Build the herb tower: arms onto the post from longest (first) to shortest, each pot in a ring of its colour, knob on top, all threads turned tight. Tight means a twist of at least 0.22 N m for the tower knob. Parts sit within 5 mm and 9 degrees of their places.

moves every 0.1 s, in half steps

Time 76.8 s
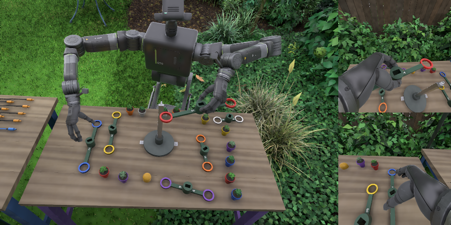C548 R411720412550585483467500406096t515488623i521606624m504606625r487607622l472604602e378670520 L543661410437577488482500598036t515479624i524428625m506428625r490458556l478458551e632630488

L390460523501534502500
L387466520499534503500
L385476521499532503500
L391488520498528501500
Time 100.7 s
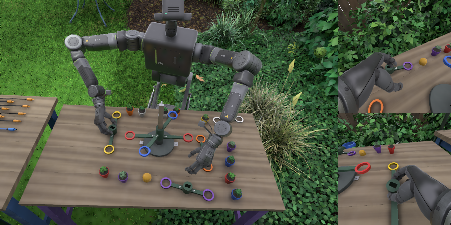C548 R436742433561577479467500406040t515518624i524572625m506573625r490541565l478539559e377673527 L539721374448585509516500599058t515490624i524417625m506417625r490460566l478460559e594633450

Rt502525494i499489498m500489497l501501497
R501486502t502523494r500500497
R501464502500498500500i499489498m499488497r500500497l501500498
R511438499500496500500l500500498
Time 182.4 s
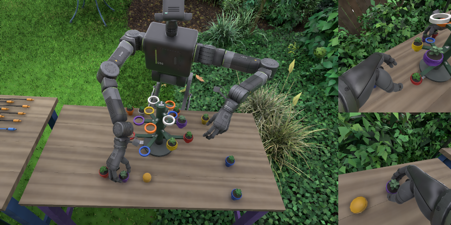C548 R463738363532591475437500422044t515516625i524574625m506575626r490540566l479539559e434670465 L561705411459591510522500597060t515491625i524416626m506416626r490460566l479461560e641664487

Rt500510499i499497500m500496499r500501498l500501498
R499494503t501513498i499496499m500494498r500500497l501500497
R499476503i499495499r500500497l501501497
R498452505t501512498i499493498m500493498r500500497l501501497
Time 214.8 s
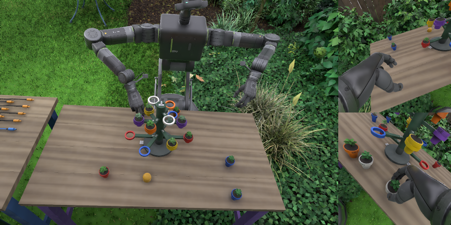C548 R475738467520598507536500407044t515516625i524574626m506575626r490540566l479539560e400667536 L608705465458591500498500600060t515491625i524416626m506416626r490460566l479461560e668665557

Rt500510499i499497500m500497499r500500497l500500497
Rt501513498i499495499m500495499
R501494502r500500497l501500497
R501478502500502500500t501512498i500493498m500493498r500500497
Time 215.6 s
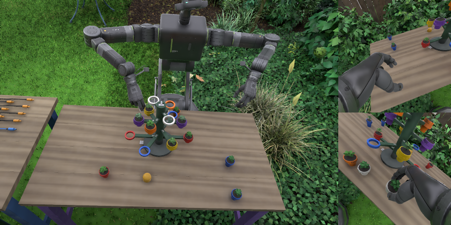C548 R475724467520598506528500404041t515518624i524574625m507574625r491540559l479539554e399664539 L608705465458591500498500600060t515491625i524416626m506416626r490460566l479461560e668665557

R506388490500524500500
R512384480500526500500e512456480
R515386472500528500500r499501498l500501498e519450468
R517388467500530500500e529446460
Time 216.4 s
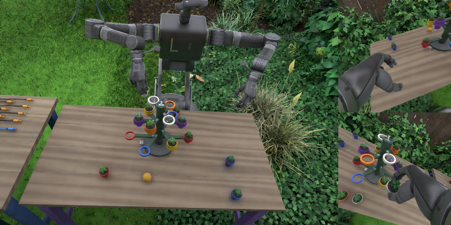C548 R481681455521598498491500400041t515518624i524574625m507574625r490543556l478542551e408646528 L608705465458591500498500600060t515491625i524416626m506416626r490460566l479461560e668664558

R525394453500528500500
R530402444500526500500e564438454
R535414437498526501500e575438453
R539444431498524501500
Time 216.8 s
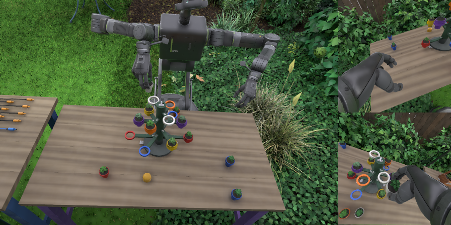C548 R487664443520598495473500404041t515518624i524574625m507574625r490543556l478542550e420634519 L608705465458591500498500600060t515491625i524416626m506416626r490460566l479461560e668665557

R540472430498518501500
R531502441500510500500
R520516460
R508514480
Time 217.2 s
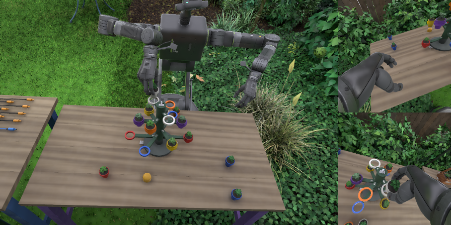C548 R493664433519598494467501406041t515518624i524574625m507574625r490543556l478542550e431631511 L608705464458591500498500600060t515491625i524416626m506416626r490460566l479461560e668665558

R502506495
hold
hold
hold
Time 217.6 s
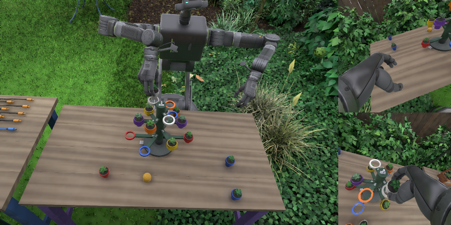C548 R494665432520598494467500406041t515518624i524574625m507574625r490543556l478542550e432632510 L608705465458591499498500600060t515491625i524416626m506416626r490460566l479461560e668665558

R496514500
R495528498
R496542500
R496542502
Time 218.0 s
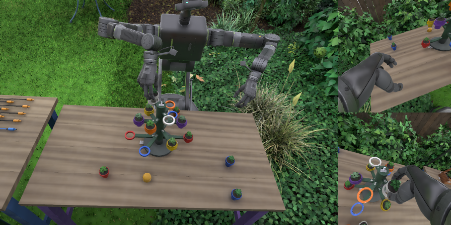C548 R493669432520598494467500405041t515518624i524574625m507574625r490543556l478542550e431634510 L608705465458591500498500600060t515491625i524416626m506416626r490460566l479461560e668665558

R499538503
R499526503500500500500
R499514503
hold
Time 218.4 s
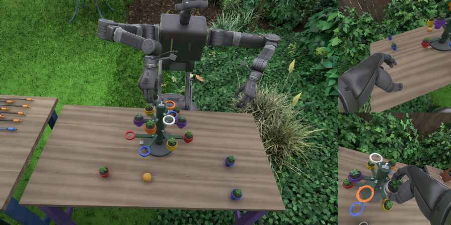C548 R493675432520598494467501406041t515518624i524574625m507574625r490543556l478542550e430636509 L608705465458591500498500600060t515491625i524416626m506416626r490460566l479461560e668665558

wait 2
Rt500506499i500497499m500497499
R496500502t500501500i500499500m500499500
Rt500499500i500501500m500501500
Rt500499500i500502500m500502500
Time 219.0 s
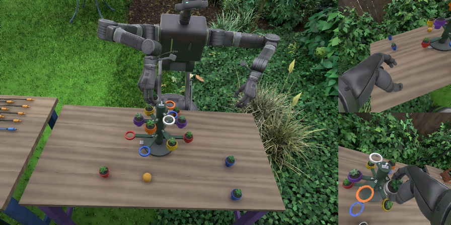C548 R493676432519598494467501406043t515517624i524574625m507575625r490543556l478542550e430636509 L608705465458591500498500600060t515491625i524416626m506416626r490460566l479461560e668665558

R499498503t500498500i500503500m500503500
Rt500498500i500503500m500503500
Rt500493500i500508500m500507500r500499504l500499503
Rr500499503
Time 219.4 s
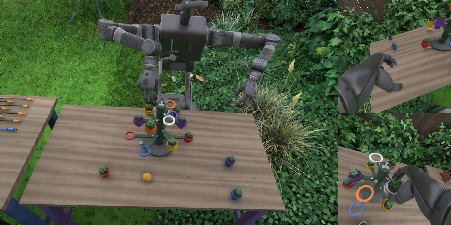C548 R493676432519598494467501406051t515513624i524579625m507580625r490542557l478541551e430636509 L608705465458591500498500600060t515491625i524416626m506416626r490460566l479461560e668665558

Rt500496500r500498506l501498506
Rm500502500r500499504l501499503
R498486501
R498466501r500500502l500500502
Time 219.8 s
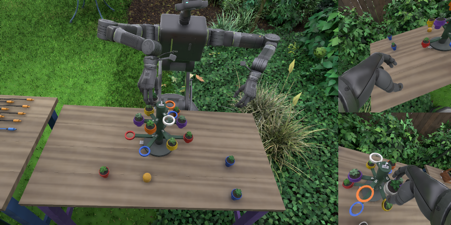C548 R493676432519598494467501406060t515509624i524584625m507584625r490541562l479540556e430636509 L608705465458591500498500600060t515491625i524416626m506416626r490460566l479461560e668665558

R501440511500496500500r500500502
R507422523500494500500r500500502e507466514
R518428549500490500500r500500502l500500502e501466520
R531456578500488500500e490472525
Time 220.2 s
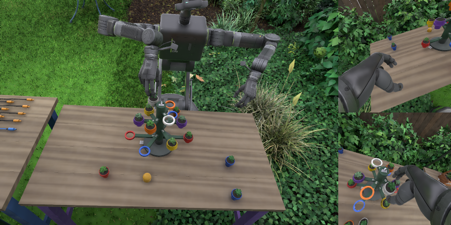C548 R495663436520598494471500404060t515509624i524584625m507584625r490541565l478539558e431631511 L608704465458591499498500600060t515491625i524416626m506416626r490460566l479461560e668664558

R539500597500486500500e479490524
R539538597500486500500e475506517
R533570586500486500500l501500500e476518510
R529588573500486500500e477526503
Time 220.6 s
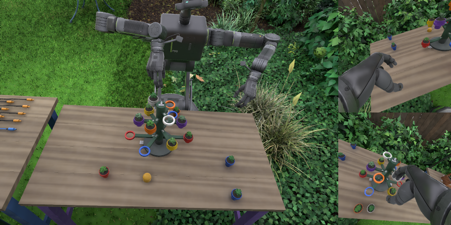C548 R502668453520598496480500402060t515509624i524584625m507584625r490541565l478539559e427631515 L608705465458591500498500600060t515491625i524416626m506416626r490460566l479461560e668665558

R522600561502486499500e480532497
R520608553502484499500e484538490
R515612542501484497500e489544488
R512616532500486500500
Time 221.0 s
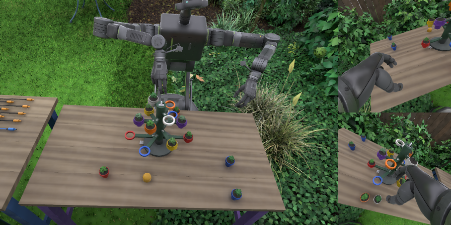C548 R507688464520598498489500401060t515509624i524584625m507584625r490541565l479539559e423637514 L608705465458591500498500600060t515491625i524416626m506416626r490460566l479461560e668664557

R507616523500486500500
R507614519500486500500
R503612514499488498500
R501608511499490498500e500558482
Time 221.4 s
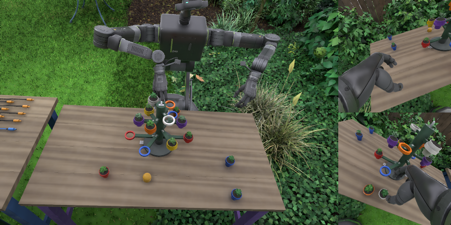C548 R508708467520598500497500400060t515509624i524584625m507584625r490541565l479539559e423649510 L608705465458591500498500600060t515491625i524416626m506416626r490460566l479461560e668665558

R498592505e502548486
R499568503500496500500
R499542503
R499518503
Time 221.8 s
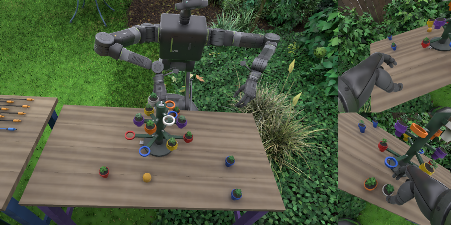C548 R508726468520598501501500400060t515509624i524584625m507584625r490541565l479539559e423656507 L608705465458591499498500600060t515491625i524416626m506416626r490460566l479461560e668664558

R498504501
R498498501
hold
R498500501t500503500i500498500m500498500
R498514501t500504500
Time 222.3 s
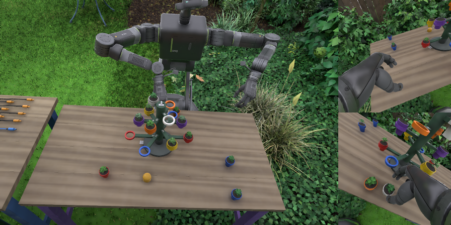C548 R508727468520598500501500400059t515510624i524584625m507584625r490541565l479539559e423657507 L608705465458591500498500600060t515491625i524416626m506416626r490460566l479461560e668664558

R499530503t500502500
R499542503t500503500i500498500m500498500
R500544500t500499500i500499500m500499500
R500538500t500499500
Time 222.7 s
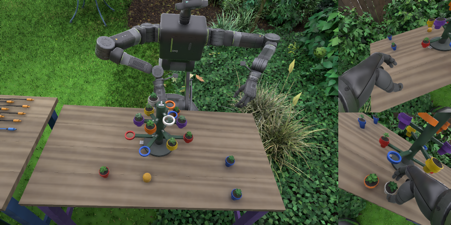C548 R509734468520598501501500400054t515513624i524581625m507582625r490541565l479539559e424662506 L608705465458591500498500600060t515491625i524416626m506416626r490460566l479461560e668664558

R498528501499500498500t500499500
hold
R497504504
hold
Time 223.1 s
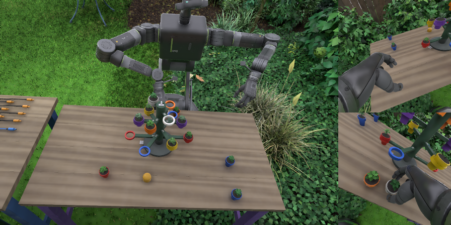C548 R509738468521598500501500400055t515512624i524581625m507582625r490541565l479539559e424664505 L608705465458591500498500600060t515491625i524416626m506416626r490460566l479461560e668664558

hold
hold
R498498501t500505500i500495500m500495500
R498500501
Rt500505500i500495500m500495500
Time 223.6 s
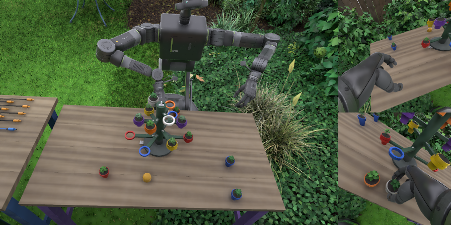C548 R509738468521598500501500400047t515515624i524578625m507578625r490541565l479539559e424664505 L608705465458591500498500600060t515491625i524416626m506416626r490460566l479461560e668664558

Rt500504500i500495500m500495500
Rt500504500i500495500m500495500
Rt500499500i500495500m499500500
Rt500504500i499499500m500499500
Rt500509499i499498500m500497499r500500498l500500498
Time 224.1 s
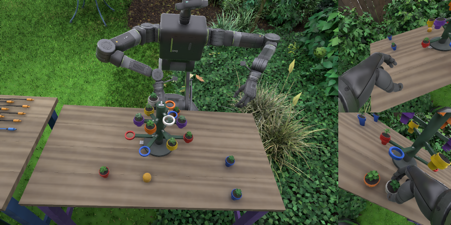C548 R509738468521598500501500400043t515517625i524573626m506575625r490541565l479539559e424665505 L608705465458591500498500600060t515491625i524416626m506416626r490460566l479461560e668664558

Rt501514498i499496499m500495499r500500497
R498496501t501512498l501500497
R498478501t501513498i500493499m500493499r500500497
R498456501m500492498r500500497l501500498e496468505
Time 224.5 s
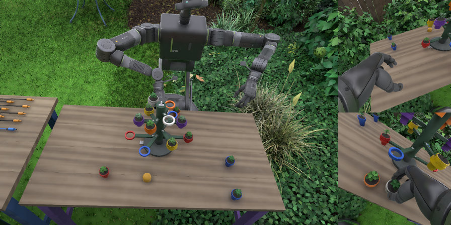C548 R509736468521598500501500400041t515518625i524573626m506575626r490541562l479539556e424664505 L608705465458591500498500600060t515491625i524416626m506416626r490460566l479461560e668664558

R498426501r500500497l500500498e494450510
R499408503e494442514
R501392502r500500497l500500498e492438520
R499384503500502500500e498434521
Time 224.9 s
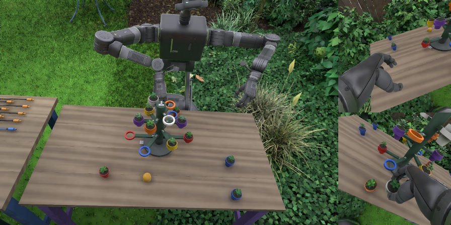C548 R509721468521598500501500400040t515518625i524573626m506574625r490540559l479540554e423654508 L608705465458591500498500600060t515491625i524416626m506416626r490460566l479461560e668665558

R498380501500506500500r500501498l500501498
R498380501500508500500
R497384499501508502500
R497382495500508500500r499501499l500501499
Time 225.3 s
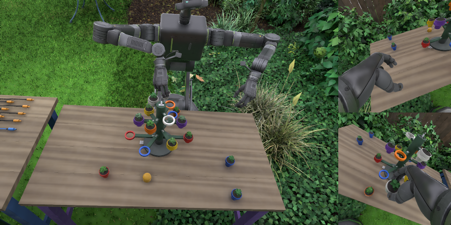C548 R509696467521598499496500400040t515518625i524573626m507574625r491541557l479541552e422642512 L608705465458591500498500600060t515491625i524416626m506416626r490460566l479461560e668664558

R500384487500510500500e514442518
R501386475500512500500
R504392460500512500500r500501499
R506400445500512500500
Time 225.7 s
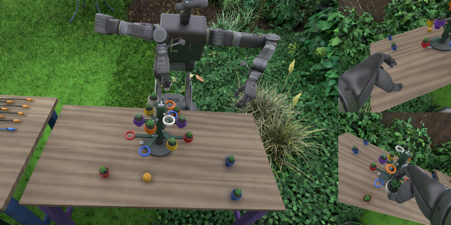C548 R509675461521598498489500401040t515518625i524573626m507574625r490542556l478541551e426632515 L608705465458591500498500600060t515491625i524416626m506416626r490460566l479461560e668664557

R506412429500510500500
R506422416500512500500
R507436404500512500500
R509450399498512501500e568482467
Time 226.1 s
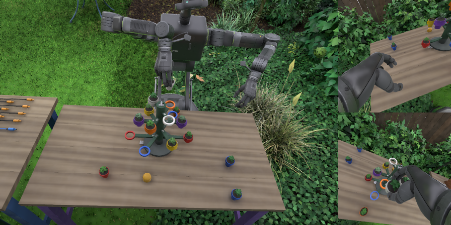C548 R511661445520598497482501402040t515518625i524573626m507574625r490543556l478541551e436627510 L608705465458591500498500600060t515491625i524416626m506416626r490460566l479461560e668664557

R509464392498512501500
R509474387497512499500
R508482388497512499500
R507486386497512499500
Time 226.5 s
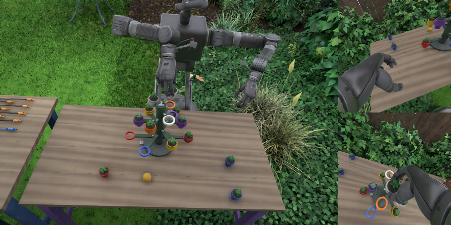C548 R514656423520598496474501403040t515518625i524573626m507574625r490543556l478541551e450627503 L608705465458591500498500600060t515491625i524416626m506416626r490460566l479461560e668664558

R504492390497510499500
R503500393497510499500
R494518409498508501500
R484536430498508501500
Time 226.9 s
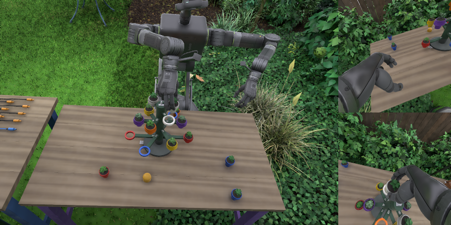C548 R514658404520598495469501405040t515518625i524573626m507574625r490543556l478541551e470632496 L608705465458591500498500600060t515491625i524416626m506416626r490460566l479461560e668664558

R477544464
R476540497
R482524514
R490510512
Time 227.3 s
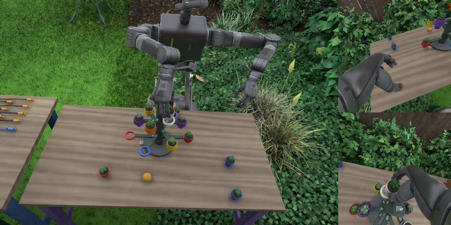C548 R510665402519598493467500406040t515518625i524573626m507574625r490543556l478541551e468636494 L608704465458591500498500600060t515491625i524416626m506416626r490460566l479461560e668665558

hold
hold
hold
R499512503
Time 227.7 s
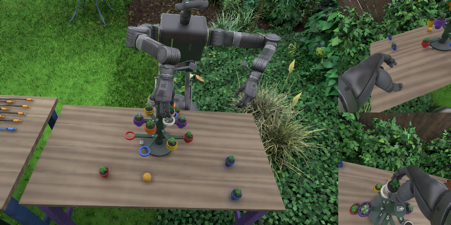C548 R511665402519598493467500406040t515518625i524573626m507574625r490543556l478541551e467636494 L608705465458591500498500600060t515491625i524416626m506416626r490460566l479461560e668665558

R500528504
R500542504
R496542502
R496536502
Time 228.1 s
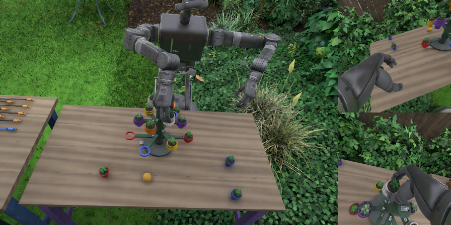C548 R511671402519598493467500406040t515518625i524573626m507574625r490543556l478541551e465638494 L608705465458591500498500600060t515491625i524416626m506416626r490460566l479461560e668665558

R496526502499500498500
R497512504
hold
R499498503
Rt502513498
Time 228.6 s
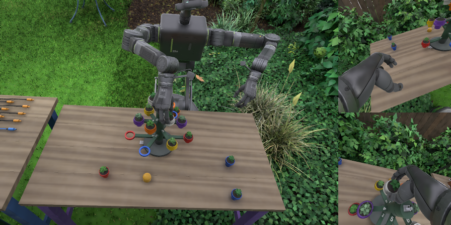C548 R511675402520598493467500406040t515518625i524573626m507574625r490543556l478541551e463640493 L608705465458591500498500600060t515491625i524416626m506416626r490460566l479461560e668665558

hold
Rt501506499i499497499m500497499
R499500503t499500500i500499500m500500501
Rt499499500i500501500m500501500
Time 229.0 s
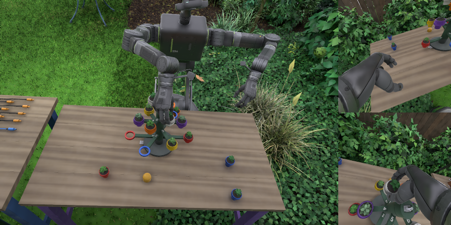C548 R511675402520598493467500406042t516517625i524573625m507575626r490543556l478541551e463640493 L608705465458591500498500600060t515491625i524416626m506416626r490460566l479461560e668665558

Rt499499500i500502500m500502500
R496498502t500499500i500503500m500502500
Rt500498500i500503500m500503500
Rt500493500i500509500m500508500r500500503l500499502
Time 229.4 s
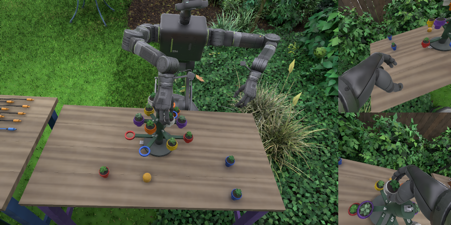C548 R511676402520598493467500406047t515515625i524577626m507577626r490543556l478541551e463640493 L608705465458591500498500600060t515491625i524416626m506416626r490460566l479461560e668665558

Rr500499504l500498505
Rr500497504
Rr500499505
R497494504l501500502 L497498499
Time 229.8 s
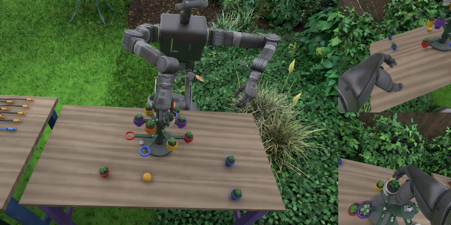C548 R511676402520598493467500406060t515509625i524584626m507584626r490540561l478539556e463640493 L608705465458591500498500600060t515491625i524416626m506416626r490460566l479461560e668665558

R497476504r500500504 L494500485500496500500
R494452505r500500502l501500502 L491506464500492500500
R483426506r500500502l500500502 L487512439500484500500
R466414513 L485518422499480498500
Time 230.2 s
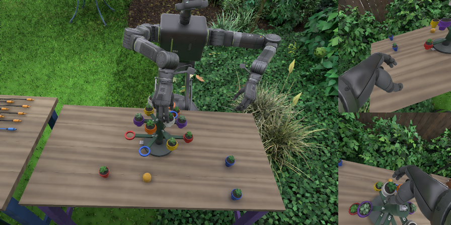C548 R510668403520598493467500406060t515509625i524584626m507584626r490541565l479539558e464637494 L607706458458591498494499600060t515491625i524416626m506416626r490460566l479461560e667663552

R437430521l500500501 L481518406499474498500
R408462532 L478520401499470498500e463478407
R392504535e398496533 L476520397499468498500e454478402
R392536535 L476522397499466498500e445482402
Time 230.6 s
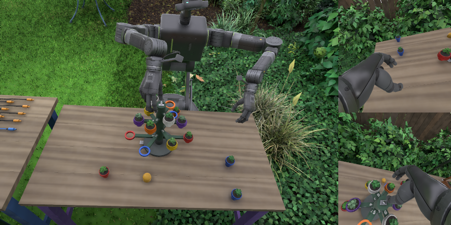C548 R495660407520598493467500406060t515509625i524584626m507584626r490541566l478539559e451634499 L604711439459591490476499597060t515491625i524416626m506416626r490460566l479461560e660659534

R399556536 L480522396499466498500
R406568535 L481526397500466500500
R408574532 L481526397499466498500
R410576531 L480526396499466498500e418508412
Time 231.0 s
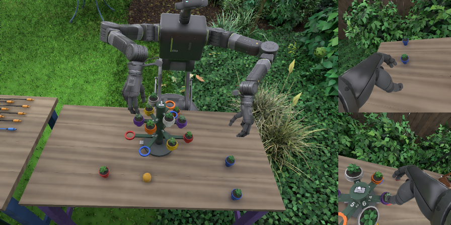C548 R477672413520598493467500406060t515509625i524584626m507584626r490541566l478539559e432638506 L600716419463591483455499589060t515491625i524416626m506416626r490460566l479461560e648658516

R410580531 L478526397499468498500e411514415
R412578530 L480528400499470498500e405522421
R412578530 L484528407499474498500e403528429
R415580531 L486526417497480499500e405532439
